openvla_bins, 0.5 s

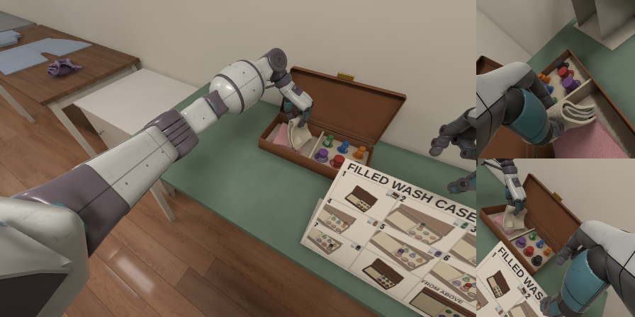R 398 14 380, 1 62 79, 19 -77 60, 43, tips 22 14 153, 22 101 154, 9 54 93. L 241 -146 818, 17 60 78, -83 -34 44, 0, tips 22 -45 152, 24 -71 154, 9 -56 79. Base. Head 22 49. Camera 652, 0 -65 -76

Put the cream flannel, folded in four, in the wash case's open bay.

128 128 128 128 128 128 91 128 128 128 128 128 128 128 128 128 102 137 165 121 137 120 0 128 128 128 128 128 128 128 128 128 128 128 128 128 128
